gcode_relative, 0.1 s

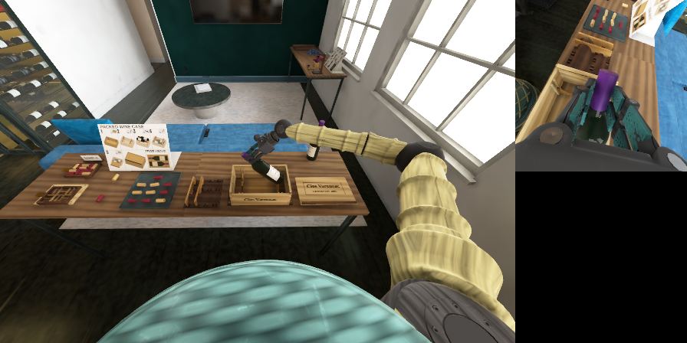R 796 -93 235, 12 67 -74, 99 -17 1, 29. Base. Head -10 47. Camera 128 -12 843, 67 -12 -73, -18 -98 0

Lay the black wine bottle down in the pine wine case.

G91 G1 X2.0 Y9.1 Z-14.6 A-4.3 B0.7 C0.2 S0.0
M100 (base) -0.1 0.0 -0.1
